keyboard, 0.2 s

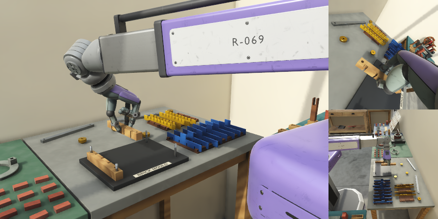R -117 259 752, -1 100 2, 76 -1 65, 16, tips 15 32 121, 23 62 123, 7 63 123, -7 28 64, -17 30 57. Base. Camera 337, 0 27 96, 100 1 0

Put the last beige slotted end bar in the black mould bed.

> d46 s1 x15
